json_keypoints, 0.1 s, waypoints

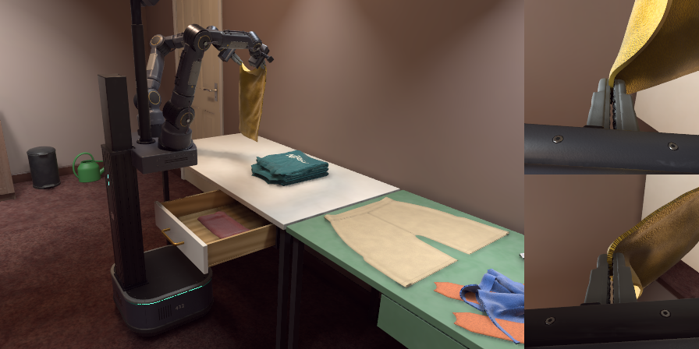R 565 -120 1325, 64 54 -54, -64 0 -77, 3. L 565 109 1326, 77 0 -64, -64 0 -77, 3. Base. Camera -639 -1874 1491, 54 78 -33, 83 -56 2
{"right": {"points": [488.2, -185.2, 1389.9, 572.7, -120.0, 1334.0, 558.0, -120.0, 1316.4]}, "left": {"points": [472.9, 108.9, 1403.3, 557.5, 108.8, 1317.5, 572.2, 108.8, 1335.1]}, "base": [0.0, 0.0, 0.000]}

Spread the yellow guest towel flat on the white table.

{"right": {"points": [486.5, -184.3, 1390.6, 570.5, -119.6, 1333.6, 557.7, -119.6, 1318.2]}, "left": {"points": [471.7, 109.3, 1404.1, 557.2, 109.5, 1319.3, 570.1, 109.4, 1334.7]}, "base": [50.0, 75.1, 0.003]}
